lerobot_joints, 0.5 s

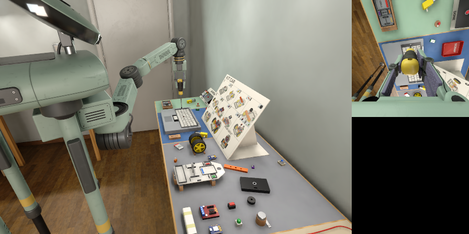R joints -64 109 80 52 80 109 -51, 735 372 188, 0 -1 -100, 87 -50 0, 31. Torso joints 616. Base. Camera 125 -665 555, 43 79 -44, 86 -50 -5
{"j1.pos": -63.7, "j2.pos": 109.3, "j3.pos": 80.4, "j4.pos": 51.6, "j5.pos": 79.7, "j6.pos": 109.2, "j7.pos": -51.5, "grip.pos": 26, "t1.pos": 616.3, "forward.pos": 0.0, "left.pos": 0.0, "turn_left.pos": 0.0}

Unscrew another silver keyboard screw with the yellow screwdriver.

{"j1.pos": -64.6, "j2.pos": 111.0, "j3.pos": 83.5, "j4.pos": 53.2, "j5.pos": 76.3, "j6.pos": 107.4, "j7.pos": -118.5, "grip.pos": 18, "t1.pos": 616.2, "forward.pos": 0.1, "left.pos": 0.0, "turn_left.pos": 0.0}
